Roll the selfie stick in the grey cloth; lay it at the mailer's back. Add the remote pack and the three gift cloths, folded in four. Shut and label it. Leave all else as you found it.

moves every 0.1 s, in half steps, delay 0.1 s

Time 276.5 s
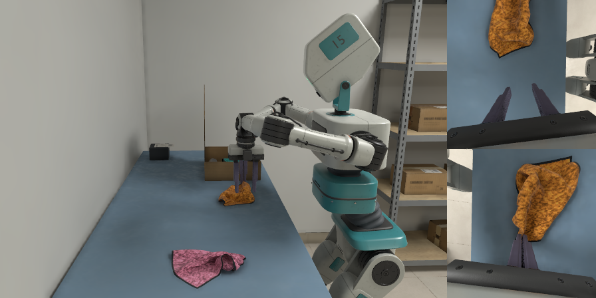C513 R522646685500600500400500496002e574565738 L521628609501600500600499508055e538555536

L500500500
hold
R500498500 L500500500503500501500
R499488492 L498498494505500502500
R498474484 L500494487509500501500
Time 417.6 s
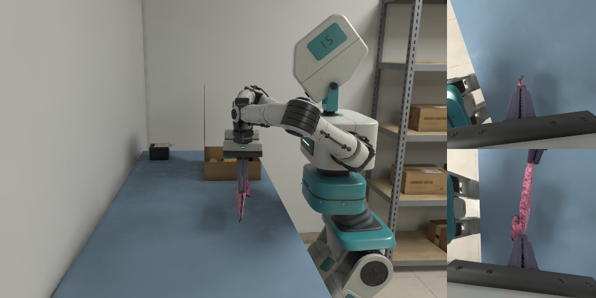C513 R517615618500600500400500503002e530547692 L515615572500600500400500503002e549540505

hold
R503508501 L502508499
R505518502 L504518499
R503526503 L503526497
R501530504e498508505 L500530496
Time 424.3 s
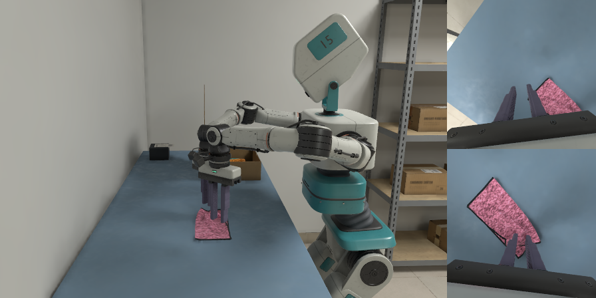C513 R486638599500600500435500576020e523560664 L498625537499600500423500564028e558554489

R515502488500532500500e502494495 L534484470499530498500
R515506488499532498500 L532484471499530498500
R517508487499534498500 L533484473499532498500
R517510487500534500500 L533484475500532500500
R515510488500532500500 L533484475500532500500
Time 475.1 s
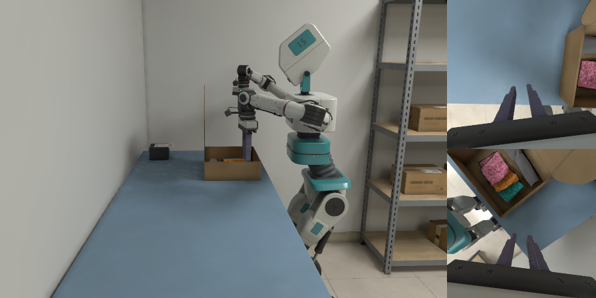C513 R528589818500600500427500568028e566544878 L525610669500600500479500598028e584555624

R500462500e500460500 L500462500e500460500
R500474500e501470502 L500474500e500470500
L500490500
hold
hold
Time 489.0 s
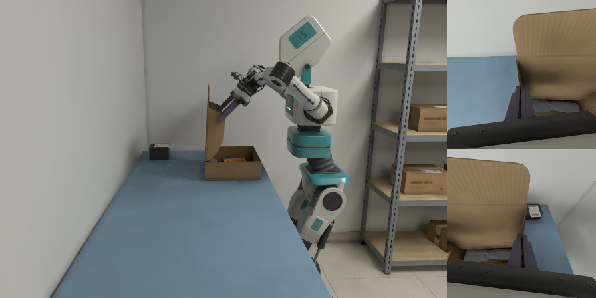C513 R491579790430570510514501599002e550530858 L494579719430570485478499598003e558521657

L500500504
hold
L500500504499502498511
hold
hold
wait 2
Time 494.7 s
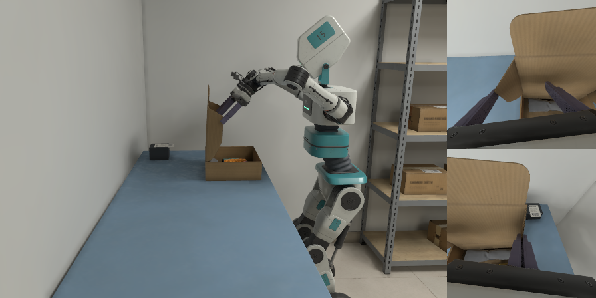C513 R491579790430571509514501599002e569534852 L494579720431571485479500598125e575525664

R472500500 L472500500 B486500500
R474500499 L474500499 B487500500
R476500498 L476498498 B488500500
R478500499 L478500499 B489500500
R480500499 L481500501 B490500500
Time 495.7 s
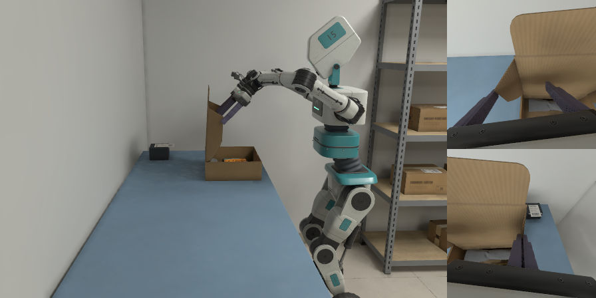C513 R492579789430571509513501599002e578535848 L494579720431571485479500598125e583528668

L497500499 B498500499
R499500498
hold
hold
hold
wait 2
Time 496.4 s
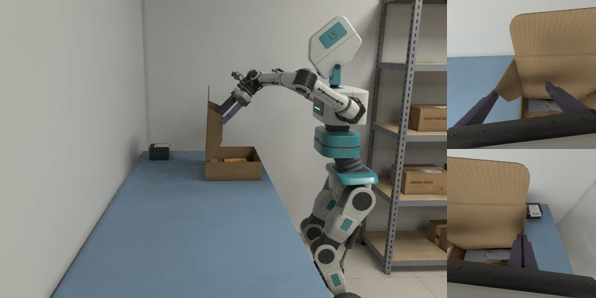C513 R492578789430571509513501599002e578535848 L494579720431571485479500598125e583528668

Re502506499 L500498500e503508501
R500498500e503512497 Le503512503
Re503514497 Le505514502
Re503514497 Le505516502
Re504518494 Le504520505
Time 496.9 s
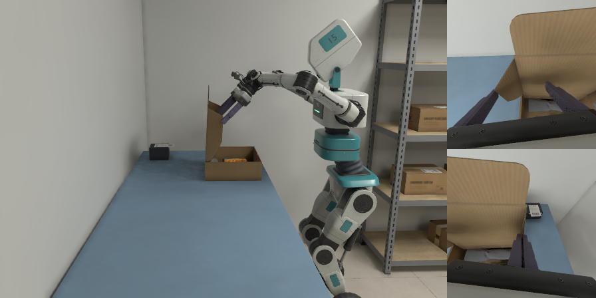C513 R492578790430571509513501599002e579538847 L494578720431571485479500598125e584531668

Re504520494 Le506522504
Re504522494 Le506524504
Re504524494 Le507526506
Re505524492 Le505528509
Re505524492 Le505528509
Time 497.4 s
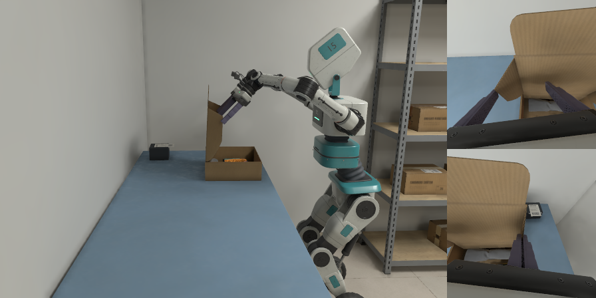C513 R492578790430571509513501599002e580544845 L495578720431571485479500598125e586538670

Re505526492 Le505526509
Re505526492 Le505528509
Re505526490 Le505528509
Re505526490 Le506528511
Re507526489 Le504528511
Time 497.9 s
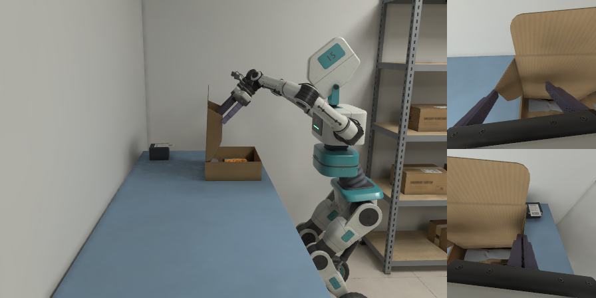C513 R492578790430571509513501599002e581551842 L495578720431571485479500598125e587546673

Re505524490 Le504528511
Re505522492 Le503524509
Re504518492 Le503520509
Re504514494 L500502500e503516508
R499502498e503512497 Le502512506
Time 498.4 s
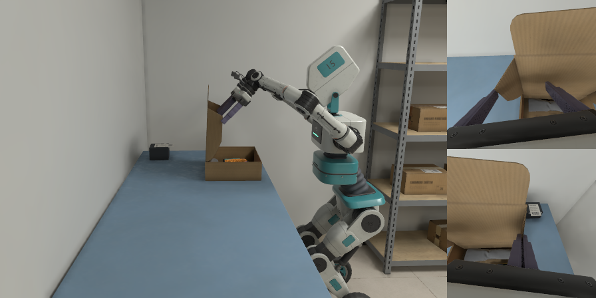C513 R492578790430571509513501599002e582557839 L495578720431571485479500598125e588552675

Re502510499
hold
hold
hold
hold
L494504496499504498500
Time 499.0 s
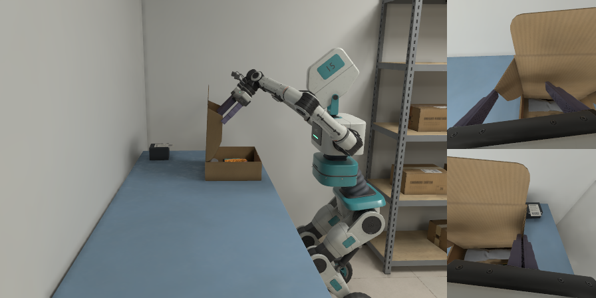C513 R492578789430571509514501599002e582558838 L495578720431571485479499598125e589553676

L489508493501508497496
L489510493
L492508496
hold
L499502503500500500496
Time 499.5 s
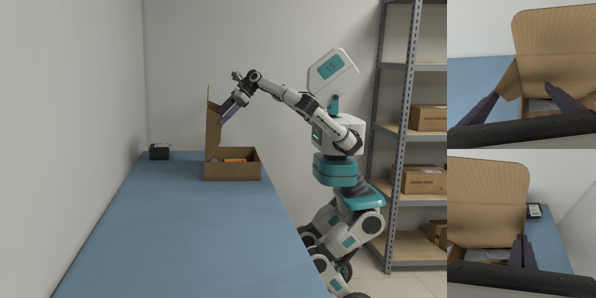C513 R492578789430571509513501599002e582558838 L493580719431571488482499598121e588555674

hold
L501500502500500500496
hold
L500500500500502500496
hold
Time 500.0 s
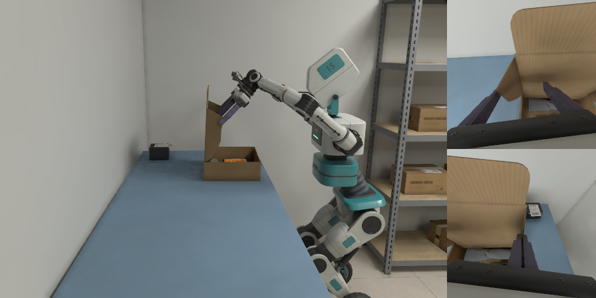C513 R492578789430571509514501599002e582558838 L493580719431571488482499598109e588555674

L500500500500500500496
hold
L498500501500500500496
hold
L500500500500500500496
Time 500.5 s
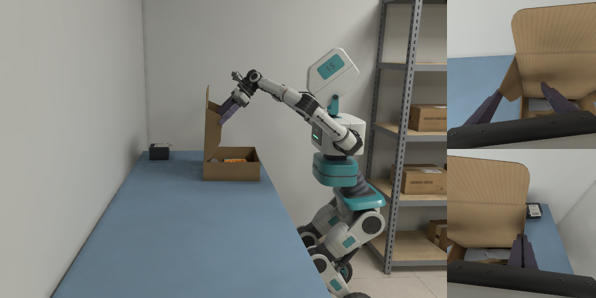C513 R492578789430571509514501599002e582558838 L493580719431571488482499598102e588555674

hold
L500500500500500500496
hold
hold
L500500500500500500496
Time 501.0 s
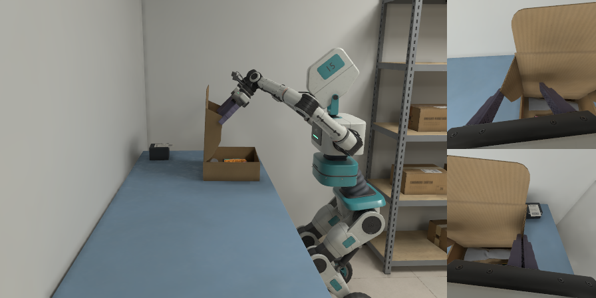C513 R492578789430571509514501599002e582558838 L493580719431571488482499598094e588554674

L501498502
L503496501500500500496
L504496500
L504496500500500500496
hold
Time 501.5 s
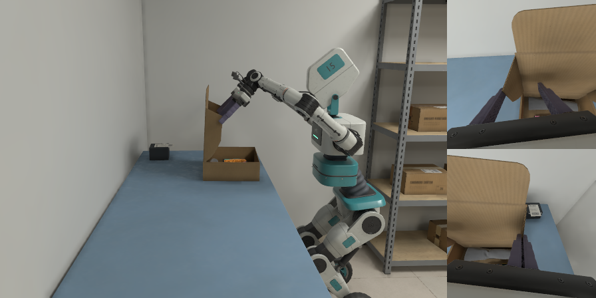C513 R492578789430571509514501599002e582558838 L494579719431571488482499598082e588554674

L501500502500500500496
hold
L500500500499500498496
hold
L498500501500500500496
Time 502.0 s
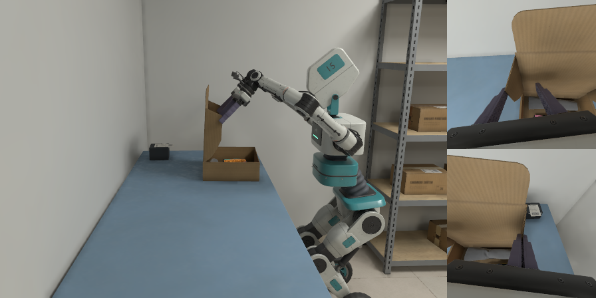C513 R492578789430571509514501599002e582558838 L494579719432572488482499598075e588554675

hold
L500500500500500500496
hold
L500500500500502500496
hold
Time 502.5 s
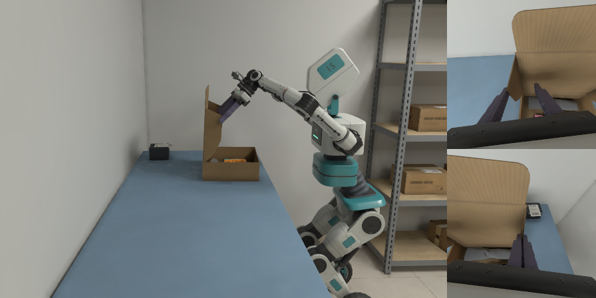C513 R492578789430571509514501599002e582558838 L494579719431572488482499598063e588554674

L498500501500500500496
hold
L500502500500500500496
hold
L500502500500500500496
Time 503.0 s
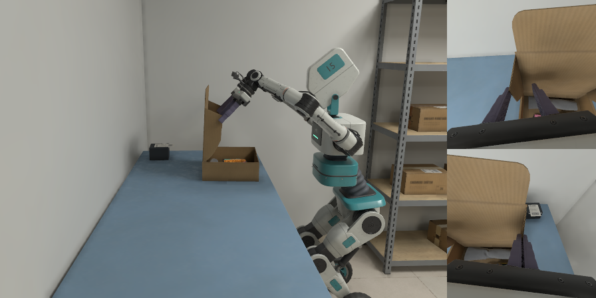C513 R492578789430571509514501599002e582558838 L494579719431572488482499598056e588554674

hold
L498500501500500500496
hold
L498500501500500500496
hold
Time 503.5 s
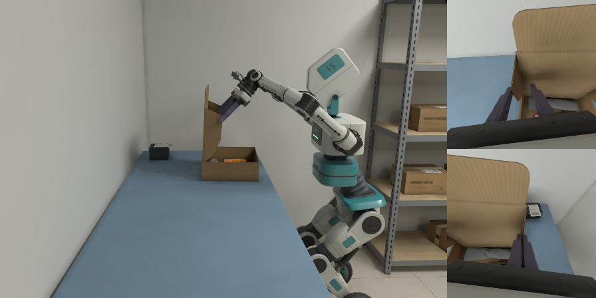C513 R492578789430571509514501599002e582558838 L494579719431572488482499598044e588554674

L500500500500500500496
hold
L500500500500500500496
hold
L498500501500500500496
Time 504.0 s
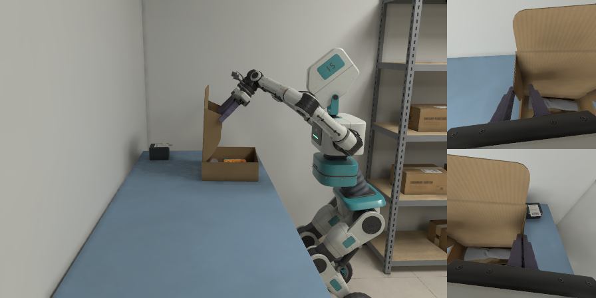C513 R492578789430571509514501599002e582558838 L494579719431572488482499598037e588554674

hold
L501502502500500500496
hold
hold
L498500501500502500496
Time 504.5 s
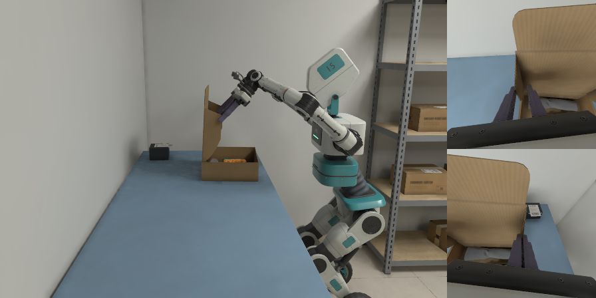C513 R492578789430571509514501599002e582558838 L494579719431572488482499598029e588554674

hold
L500500500500500500496
hold
L500500500500500500496
hold
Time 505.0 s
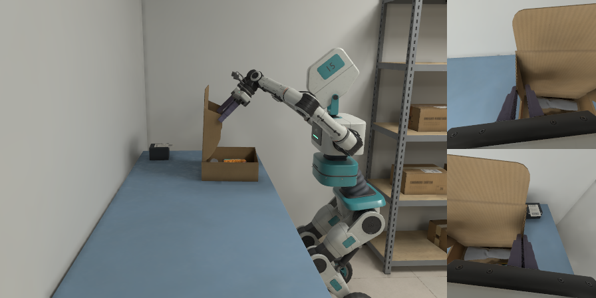C513 R492578789430571509514501599002e582558838 L494579719431572488482499598018e589554674

L498500501500500500496
hold
L498500501500500500496
hold
L501500502500500500497
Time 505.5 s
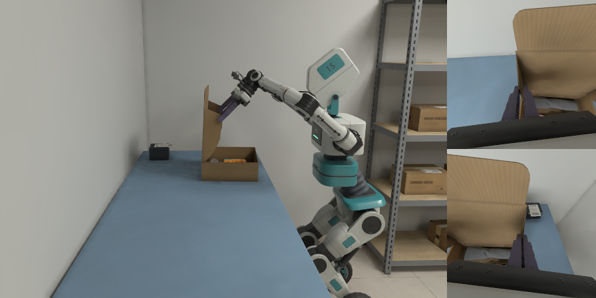C513 R492578789430571509514501599002e582558838 L494579719431572488482499598010e588554674

hold
L501500502500500500497
hold
L500500500
hold
hold
L500500500500500500506
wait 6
R502502499499498503500 L506504500499500503500
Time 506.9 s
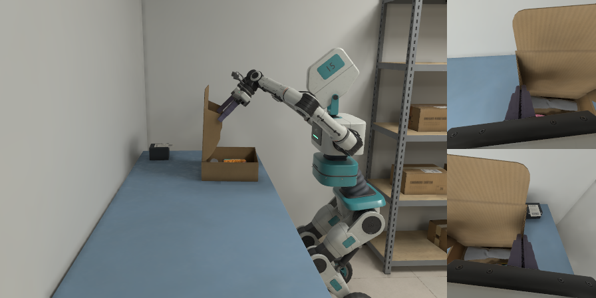C513 R492578789430571509514501599002e582558838 L494579719431572488482499598003e588554674

R508504499500498504500 L513506501500500504500
R515508501500500506500 L522508502501500508500
R518508502499500509500 L529510502500500511500
R520510503500498511500 L530512502500500511500
R520510503500498511500 L529512502500500511500
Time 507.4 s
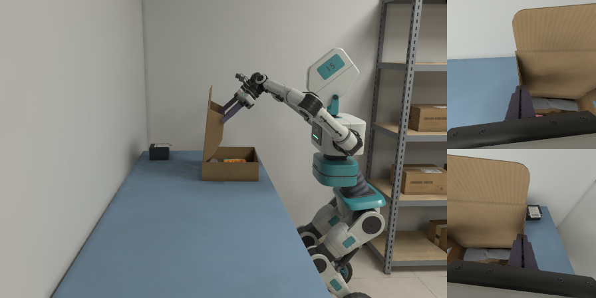C513 R496580789424565509513502599002e585559846 L499580719426566488482498598003e592554667

R520510503500500511500 L530514502500502511500
R520512503500500511500 L530514502500502511500
R522512502500500511500 L529514504500500511500
R522512502500500511500 L529514504500500511500
R522512502499498513500 L529516502500500511500
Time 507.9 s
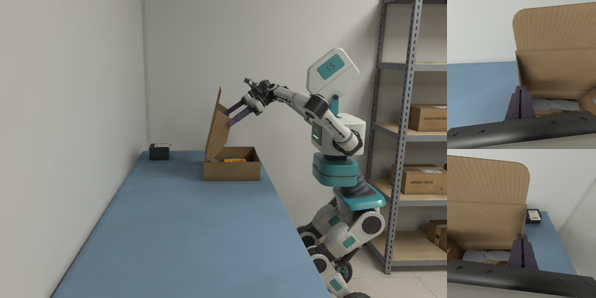C513 R502583790417555507511504599002e588561853 L507584719418555487482496598003e596554660

R522514502499498513500 L527516503500500511500
R522514501500500513500 L524518502498500511500
R522516501500500513500 L524518502498502511500e511500490
R522518501499500515500 L524520502500502513500
R522518501499500515500e507504512 L522520502500500513500
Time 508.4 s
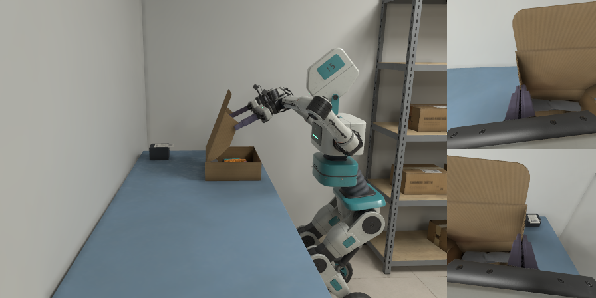C513 R508587790410543506510506599002e589564859 L514589720411543487483494598003e598555657

R520518501500500513500 L520522501498500511500
R520518501500500513500 L519522499498502511500
R515516501500500511500 L515518501499502509500
R510510498500500506500 L511514500500502504500
R506506498 L504508500501500502500
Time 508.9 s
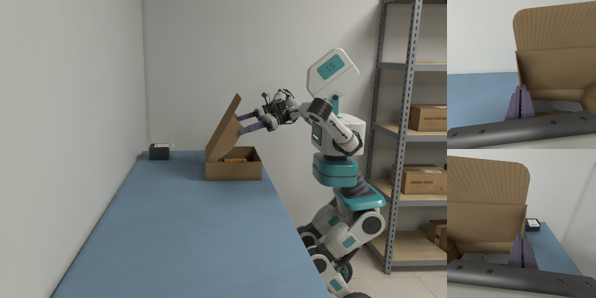C513 R513592791405531506509507599002e590566861 L519594720406531488485493599003e597557656

hold
hold
hold
R496502500 L496502500 B498500500
R489502500 L489502500 B495500500
R483502500 L483504500 B492500500
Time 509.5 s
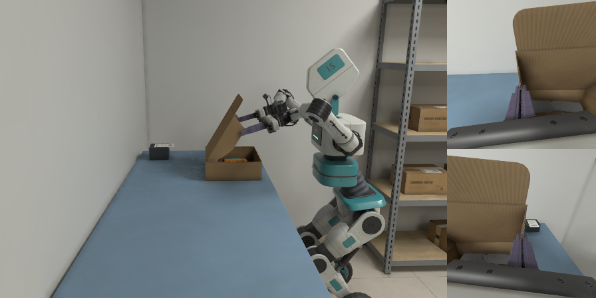C513 R513592791405530506509507599002e590566861 L520594720405530487485493599003e598557656

R478502499 L477504500 B490500500
R474502499 L474504499 B488500500
R474502499 L472504500 B487500500
R474502499 L472504500 B487500500
R476502498 L474502499e498500505 B487500500
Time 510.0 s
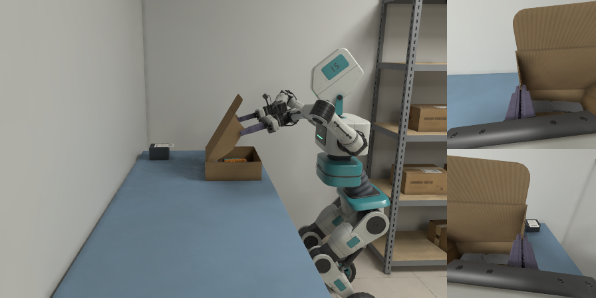C513 R513592791405530506508507599002e595568860 L520594720405530487485493599003e602559657

R480502499 L478502499 B489500500
R487502499 L485502499 B492500500
R491500499 L492502501 B496500500
hold
L498502501
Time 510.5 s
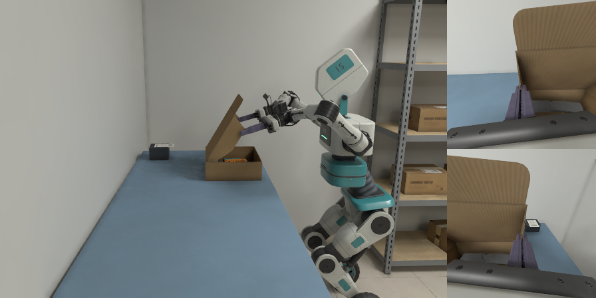C513 R514592791405530506509507599002e598568859 L520594720406530487485493599003e606559658

hold
hold
R504506500501500502500 L502506499499500503500
R509510501500500506500 L508512499500502506500
R513516501501498508500 L513518500499502509500
R515520501502498510500 L515522499498502511500
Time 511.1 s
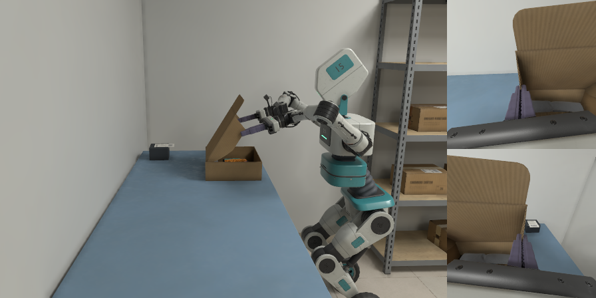C513 R515593791404527506508507599002e598570860 L521596720404527488486493599003e605560657

R515522501502498512500 L515524499498502511500
R515522501502498510500 L515526499498502511500
R515522501502498510500 L512526498500502511500
R513522501502500510500 L513526500500502511500
R513522501502500510500e493510498 L512526498500502511500
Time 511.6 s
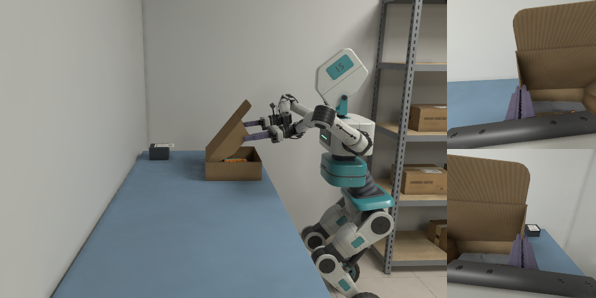C513 R520599791401513504505507600002e596575861 L525602719401513490489493599003e601565657

R513524500502498510500e498478484 L513526500500502511500e485510512
R511526496502498510500e509418450 L511526500499502509500e489492528
R512524498502498510500e519380412 L509526501499502509500e495456557
R509520501502498506500e521396407 L507522502498502507500e502442570
R505514502501500504500e518430423 L504516500497500503500e506452562
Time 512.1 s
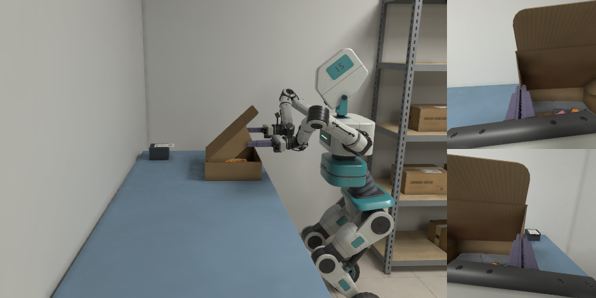C513 R523605791400500503503507600002e598557846 L528608719400499491491493599003e598560669

R501508502e511464453 L502510499498500501500e505472537
Re507484485
hold
R499502503
L501504502501500497512
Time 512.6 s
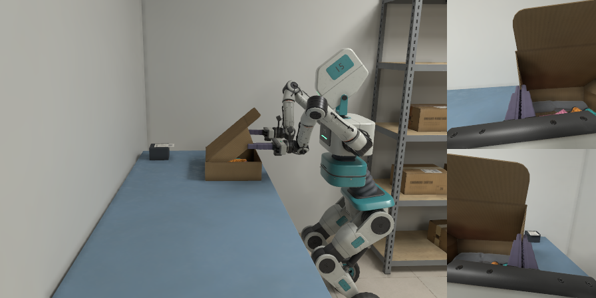C513 R524606792400498502502507600002e599552840 L529609719400497491491494599003e599557673

hold
hold
hold
L498500501499500498520
hold
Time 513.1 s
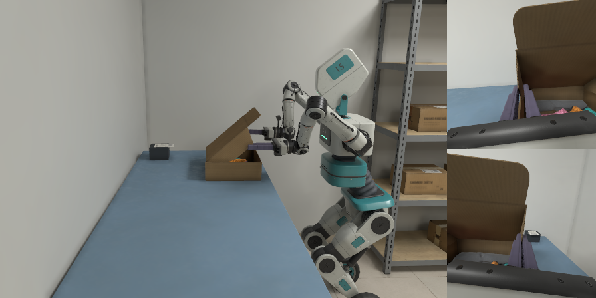C513 R524606792400498502502507600002e600552840 L529610719400498491491493599025e598557673

L499498498500500500500
hold
L500500500
hold
hold
L504510500498500494500
